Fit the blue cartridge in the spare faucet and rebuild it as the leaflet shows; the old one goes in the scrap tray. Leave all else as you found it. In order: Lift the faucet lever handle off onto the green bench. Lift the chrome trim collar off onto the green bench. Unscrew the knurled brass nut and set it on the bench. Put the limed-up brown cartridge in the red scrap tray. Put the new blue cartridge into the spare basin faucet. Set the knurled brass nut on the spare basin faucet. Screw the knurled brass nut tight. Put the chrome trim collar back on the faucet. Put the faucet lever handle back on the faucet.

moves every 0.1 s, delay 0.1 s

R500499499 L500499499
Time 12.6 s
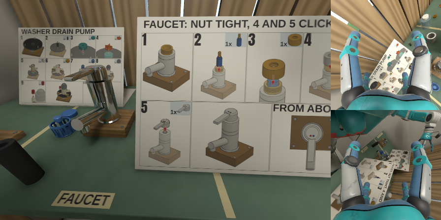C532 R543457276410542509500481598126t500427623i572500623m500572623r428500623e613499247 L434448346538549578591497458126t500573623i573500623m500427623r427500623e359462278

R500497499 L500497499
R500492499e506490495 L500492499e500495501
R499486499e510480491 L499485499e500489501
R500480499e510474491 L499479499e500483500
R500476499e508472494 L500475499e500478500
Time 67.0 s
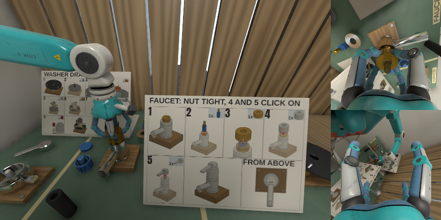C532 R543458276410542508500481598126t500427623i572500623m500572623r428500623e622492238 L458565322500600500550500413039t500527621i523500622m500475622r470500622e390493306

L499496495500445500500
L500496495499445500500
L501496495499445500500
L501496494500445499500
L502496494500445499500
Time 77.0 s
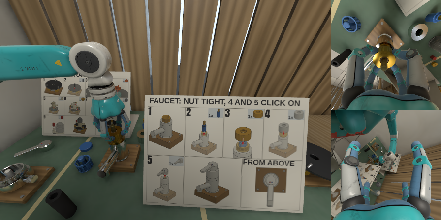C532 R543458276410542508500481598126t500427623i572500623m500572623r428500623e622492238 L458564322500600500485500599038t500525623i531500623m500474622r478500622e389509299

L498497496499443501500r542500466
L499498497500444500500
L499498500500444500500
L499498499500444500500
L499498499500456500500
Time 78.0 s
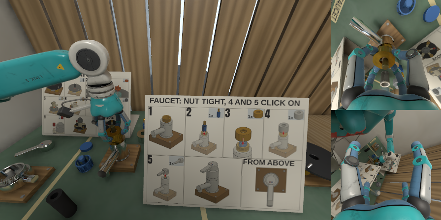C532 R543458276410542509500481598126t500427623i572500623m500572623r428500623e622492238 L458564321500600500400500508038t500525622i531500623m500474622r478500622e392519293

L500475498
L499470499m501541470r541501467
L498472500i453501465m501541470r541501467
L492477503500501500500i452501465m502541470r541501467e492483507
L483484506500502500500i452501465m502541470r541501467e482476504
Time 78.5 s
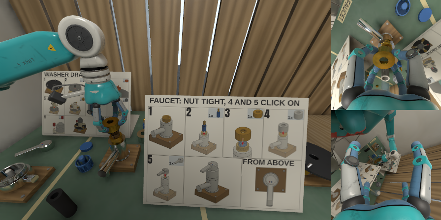C532 R543458276410542509500481598126t500427623i572500623m500572623r428500623e622492239 L457552322500600500400500509038t500525622i531500623m500474622r479500622e391513297

L468492510500503500500i453501465m502541470r541501467e471475495
L455500513500505500500i453501465m502541470r541501467
L447510515500507500500i452501465m502541470r541501467
L444518515500508500500i452501465m502541470r541501467
L445526513500509500500i452501465m502541470r541501467
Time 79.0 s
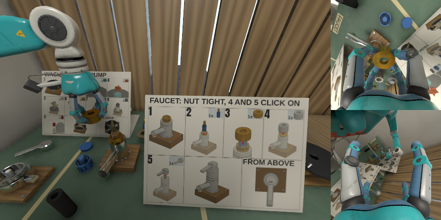C532 R543458276410542509500481598126t500427623i572500623m500572623r428500623e622492239 L436552329500600500401500517038t500525622i531500623m500474622r479500622e373502289

L447531512500509500500i453501465m502541470r541501467
L449535510500509500500i453501465m502541470r541501467
L451538509500509500500i452501465m502541470r541501467
L455542507500509500500i452501465m503541470r541501468
L459544506501508500500i452501465m503541470r541501468
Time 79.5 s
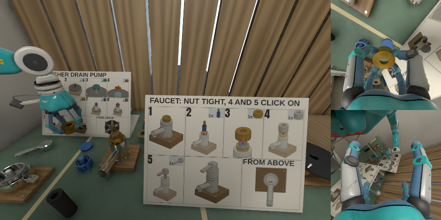C532 R543458276410542509500481598126t500427623i572500623m500572623r428500623e622492239 L408571335500600500406500533038t500525622i531500623m500474622r479500622e365501279

L468542505501506500500i452501465m503541470r541501468
L477538503500505500500i452501465m503541470r541501468
L487530501i452501465m503541470r541501468
L496523500i452501465m503541470r541501468
L500515500i452501465m503541471r541501469
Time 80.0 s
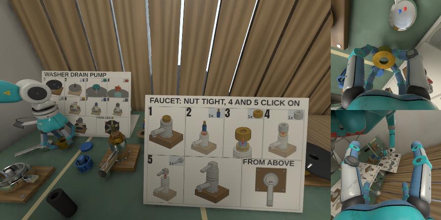C532 R543458276410542509500481598126t500427623i572500623m500572623r428500623e622492239 L394592337500600500409500542038t500525622i531500623m500474622r479500622e368509277

L501509499i452501465m503541471r541501469
L500505499i453501466m503541471r540501469
Li453501466m503541471r540501469
Li453501465m503541470r540501469
Li453501465m503541470r540501469
Lt500474485i461501477m502534480r533501479
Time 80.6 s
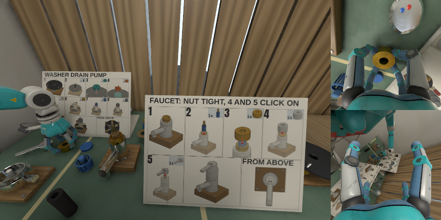C532 R543458276410542509500481598126t500427623i572500623m500572623r428500623e622492239 L394595337500600500409500542038t500525622i532500623m500473622r479500622e368510278

Lt500491496i484501495m501513495r513501495
Lt500501500i500500501m500500501r500500501
Lt500502500i501500500m500498500r498500500
Lt500503500i502500500m500497500r497500500
Lt500503500i503500500m500497500r497500500
Lt500505501i504500500m500495501r489500500
Lt500505501m500495501
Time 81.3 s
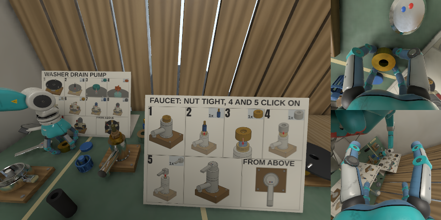C532 R543458276410542509500481598126t500427623i572500623m500572623r428500623e622492239 L395596337500600500409500542047t500530622i535500623m500469622r475500622e369511277

Li501500500m500497501r493500501
Li497500500
L500497500r499500500
L500488499
L500478499
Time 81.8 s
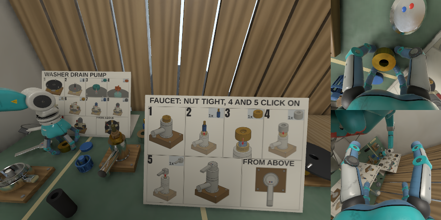C532 R543458276410542509500481598126t500427623i572500623m500572623r428500623e622492239 L395596337500600500409500542055t500534623i535500623m500466623r466500623e368510277

L502473499
L506471498
L516467497
L526463496
L536460495
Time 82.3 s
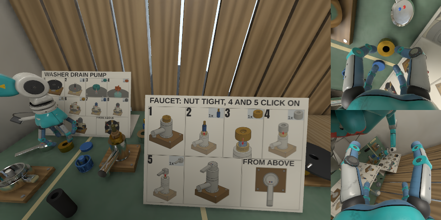C532 R543458276410542509500481598126t500427623i572500623m500572623r428500623e622492239 L400580336500600500409500542055t500534623i534500623m500466623r466500623e365502278

L543459494
L546461492500501500500
L548464490
L550467489500500500500
L552470488
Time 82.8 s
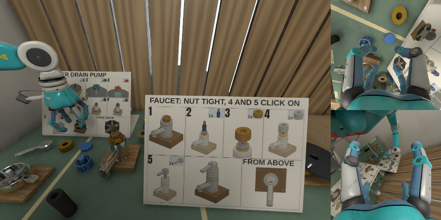C532 R543458276410542509500481598126t500427623i572500623m500572623r428500623e622492239 L424560332500600500409500542055t500534623i534500623m500466623r466500623e370501287

L553475486500500500500
L553480484
L548488484500500500500
L540496485
L528504488
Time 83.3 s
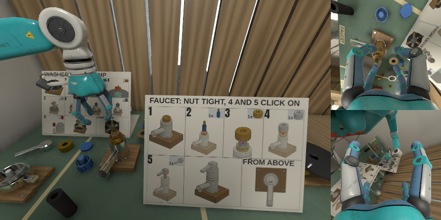C532 R543458276410542509500481598126t500427623i572500623m500572623r428500623e622492239 L451551324500600500409500542055t500534623i534500623m500466623r466500623e386508298

L516510492
L506514496
L501516499
L500514500
L500511499
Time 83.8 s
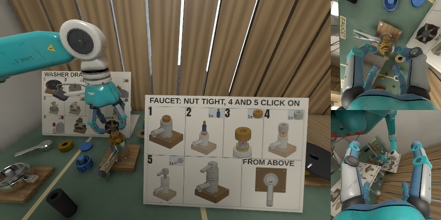C532 R543458276410542509500481598126t500427623i572500623m500572623r428500623e622492239 L458558322500600500409500542055t500534623i534500623m500466623r466500623e390512298

L500505499
hold
hold
Lt500496500i496500500m500504500r504500500
L500499499t500495500i495500500m500505500
Lt500495500i495500500m500505500r504500500
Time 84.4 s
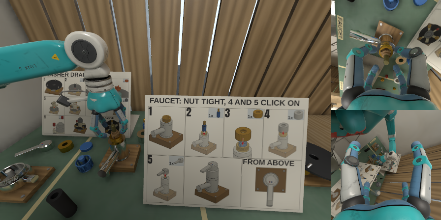C532 R543458276410542509500481598126t500427623i572500623m500572623r428500623e622492239 L458560322500600500409500542051t500532623i533500623m500467623r467500623e390513297

Lt500495500i495500500m500505500r504500500
Lt500495500i495500500m500505500r504500500
Lt500495500i495500500m500505500r504500500
Lt500495500i495500500m500505500r504500500
Lt500495500i495500500m500505500r504500500
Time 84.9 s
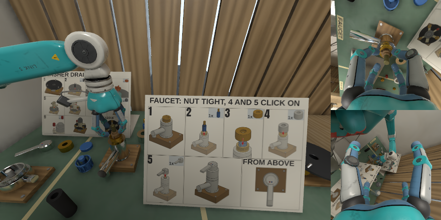C532 R543458276410542509500481598126t500427623i572500623m500572623r428500623e622492239 L458560322500600500409500542037t500524623i526500623m500474623r473500623e390513297

Lt500495500i495500500m500505500r504500500
Lt500495500i495500500m500505500r504500500
Lt500495500i495500500m500505500r504500500
Lt500495500i495500500m500505500r504500500
Lt500495500i494500500m500505500r504500500
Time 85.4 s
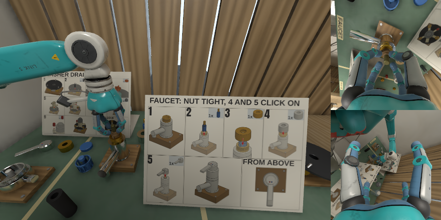C532 R543458276410542509500481598126t500427623i572500623m500572623r428500623e622492239 L458560322500600500409500542022t500517623i519500623m500481623r478500623e390513297

Lt500495500i494500500m500506500r504500500
Lt500495500i494500500m500506500r504500500
Lt500495500i494500500m500506500r504500500
Lt500495500i494500499m500506499r504500500
Lt500500499i494500499m500501499r505500500
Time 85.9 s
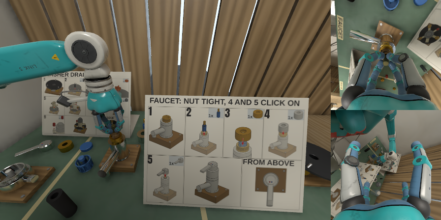C532 R543458276410542509500481598126t500427623i572500623m500572623r428500623e622492239 L458560322500600500409500542010t500510624i511500624m500487624r484500623e390513297

Lt500501499i499500499r505500500
Lr505500500
Lt500492497i490500495m500511495r508500496
Lt500480488i472500481m500528481r525500482
Lt500474482i465500470m500535471r533500472
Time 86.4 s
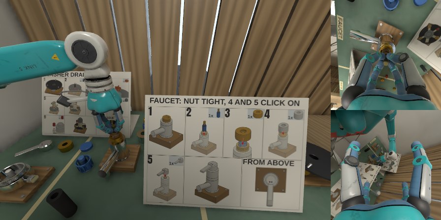C532 R543458276410542509500481598126t500427623i572500623m500572623r428500623e622492239 L458560322500600500409500542008t500510623i509500623m500488623r488500623e390513297

Lt500476482i467500471r532500473
L500497500i468500472
L500491500
L500485499t500478484
L499482499
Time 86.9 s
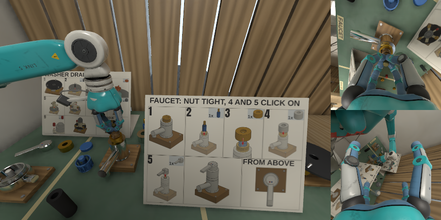C532 R543458276410542509500481598126t500427623i572500623m500572623r428500623e622492239 L458558322500600500409500542005t500508622i507500622m500489623r488500622e390512298

L499479499501500500500
L499472499504500499500e495481508
L498464501508500498500e491474508
L493457506516500497500
L490454511524500496500
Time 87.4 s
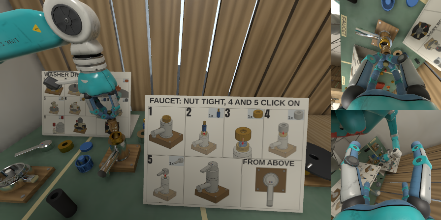C532 R543458276410542509500481598126t500427623i572500623m500572623r428500623e622492238 L457544323502600509409498542005t500508622i507500622m500489623r489500622e386502301

L488457517528500495500
L488463523529499494500
L490468529530499494500i468499473r531499475e480493486
L491473534530500495500
L492477537527500495500t500477482i467499470m499536469r533499472
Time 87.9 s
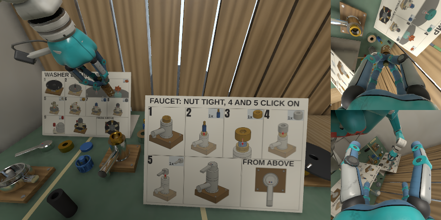C532 R543458276410542509500481598126t500427623i572500623m500572623r428500623e622492239 L452523337511581558408486537005t500508622i507500622m500489623r488500622e375495295

L493480536523500495500t500474479i464499465m499539463r536499467
L494485530517500497500t500472475i462499459m499541458r538499462
L495489521510500498500t499471473i461499456m499542455r539499459
L497494511505500499500t499473476i462499461m499540459r538499463
Lt499478483i468499471m499536469r533499473
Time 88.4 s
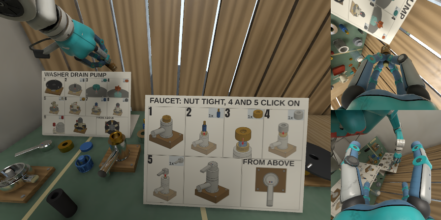C532 R543458276410542509500481598126t500427623i572500623m500572623r428500623e622492239 L449515353516558580407481532004t500507621i507500622m500489623r489500622e371494291

Lt499479485i469499474m498534471r531499475
Lt499479485i469498474m498534471r531498475
L500498499i469498474m498535471r531498475
Lt499478484i469498473m498534471r531498475
Lt499478484i469498473m498534471r531498475 B500500498
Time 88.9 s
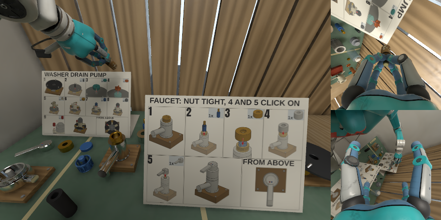C532 R543458276410542509500481598126t500427623i572500623m500572623r428500623e622492239 L449514353516557580407480532005t500508622i507500622m500489623r488500622e371495291

Lt499478484i469498473m498534471r531498475 B500500491
Lt499478484i469498473m498535470r531498475 B500500480
L501499499t499478484i469498473m498535470r531498475 B500500468
Lt499478484i469498473m498535470r531498475 B500499459
Lt499478484i469498473m498535470r531498475 B500497451
